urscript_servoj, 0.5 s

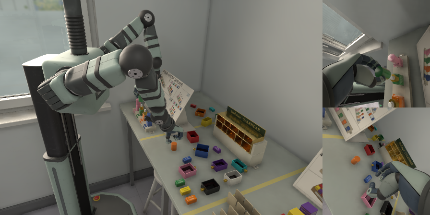R joints 120 11 31 117 7 20 -46, 447 -26 128, -1 -1 -100, 70 72 -1, 12, tips 14 22 91, 14 57 91, 6 37 63, -8 34 56. L joints 140 29 -7 133 45 -28 131, 218 388 153, 0 1 -100, 96 -29 0, 22, tips 12 -23 104, 20 -59 105, 5 -57 105, -8 -35 47. Torso joints 817. Base. Camera 465 -818 708, -9 88 -46, 99 11 2
servoj([2.0935, 0.1975, 0.5421, 2.0434, 0.1213, 0.3462, -0.7978]) # right
rq_move(217) # right
set_thumb([0.014, 0.022, 0.091]) # right
set_index([0.014, 0.057, 0.091]) # right
set_middle([0.006, 0.037, 0.063]) # right
set_ring([-0.008, 0.034, 0.056]) # right
servoj([2.4377, 0.5109, -0.1153, 2.3137, 0.7787, -0.4812, 2.2827]) # left
rq_move(184) # left
set_thumb([0.012, -0.023, 0.104]) # left
set_index([0.020, -0.059, 0.105]) # left
set_middle([0.005, -0.057, 0.105]) # left
set_ring([-0.008, -0.035, 0.047]) # left
set_torso([0.817])
set_base([0.000, 0.000, 0.0000])

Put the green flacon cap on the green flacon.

set_thumb([0.014, 0.021, 0.091]) # right
set_ring([-0.008, 0.034, 0.055]) # right
servoj([2.4138, 0.5211, -0.0985, 2.2973, 0.7659, -0.4882, 2.3130]) # left
rq_move(231) # left
set_thumb([0.014, -0.038, 0.100]) # left
set_index([0.019, -0.050, 0.103]) # left
set_middle([0.005, -0.050, 0.103]) # left
set_ring([-0.008, -0.035, 0.048]) # left
set_base([0.000, 0.000, -0.0002])
